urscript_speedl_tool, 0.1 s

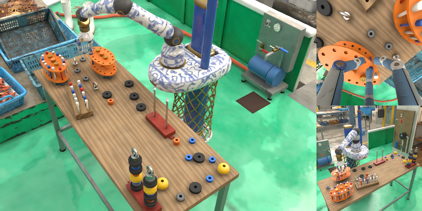R -427 1145 1776, 0 100 0, -67 0 74, 24, tips 0 -20 146, 17 10 146, -18 10 146. Base. Camera 1326, 1 67 74, 100 -1 0

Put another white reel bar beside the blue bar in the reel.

speedl(in_tool([0.179, -0.127, 0.028, 0.00, 0.01, -0.46]), a=5)
rq_move(221)
set_thumb([0.000, 0.000, 0.000])
set_index([0.000, 0.000, 0.000])
set_middle([0.000, 0.000, 0.000])
set_base([0.000, 0.000, 0.00])
